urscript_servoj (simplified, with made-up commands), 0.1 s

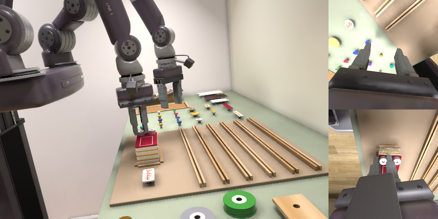R joints -10 5 64 97 0 14 -91, 333 -144 79, 0 0 -100, 98 19 0, 17. L joints -22 55 -11 110 0 26 151, 445 30 104, 0 0 -100, -78 -62 0, 57. Torso joints 751. Base. Camera 369 -836 292, 5 97 -23, 99 -9 -12
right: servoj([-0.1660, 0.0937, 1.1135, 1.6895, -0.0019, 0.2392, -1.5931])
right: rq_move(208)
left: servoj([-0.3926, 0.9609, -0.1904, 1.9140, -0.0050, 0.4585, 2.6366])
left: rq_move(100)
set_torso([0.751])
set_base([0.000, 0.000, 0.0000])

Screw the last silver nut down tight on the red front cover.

right: servoj([-0.1649, 0.1002, 1.1033, 1.6940, -0.0071, 0.2394, -1.1440])
right: rq_move(254)
set_base([0.000, 0.000, -0.0001])
